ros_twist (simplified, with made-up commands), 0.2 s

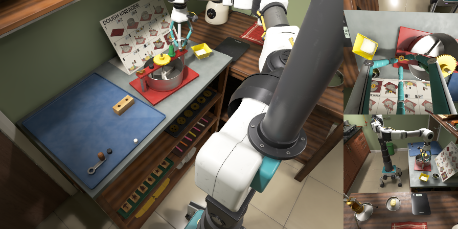R 590 -540 986, 1 1 -100, 48 88 1, 27, tips 0 -16 199, 24 7 201, -16 9 199. Base. Camera -32 251 1677, 42 -47 -78, -78 -63 -5

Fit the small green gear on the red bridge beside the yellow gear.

twist: {linear: {x: -0.007, y: 0.012, z: 0.002}, angular: {x: 0.00, y: -0.01, z: 1.30}}
gripper: {position: 0.022}
thumb: {thumb_x: 0.000, thumb_y: -0.008, thumb_z: 0.001}
index: {index_x: -0.018, index_y: 0.006, index_z: 0.000}
middle: {middle_x: 0.000, middle_y: 0.000, middle_z: 0.000}
cmd_vel: {linear: {x: 0.000, y: 0.000}, angular: {z: 0.00}}
